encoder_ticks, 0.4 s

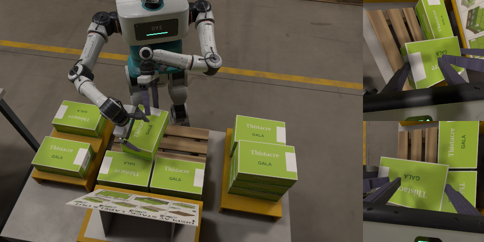R joints 80 26 -59 60 -91 101 -27, 575 -153 1015, -9 35 -93, 86 -45 -25, 128. L joints 78 -2 -77 104 -134 108 152, 451 -86 1019, 56 -4 -83, 71 -49 50, 81. Torso joints 390. Base. Camera 1245 -133 2068, -55 13 -82, 22 98 1
2956,2345,1374,2729,1012,3200,1737,128,2935,2027,1174,3230,518,3276,3779,81,390,0,0,2048

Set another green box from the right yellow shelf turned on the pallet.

2951,2340,1380,2726,1036,3212,1740,127,2936,2031,1164,3234,480,3255,3791,77,391,-40,-3,2138
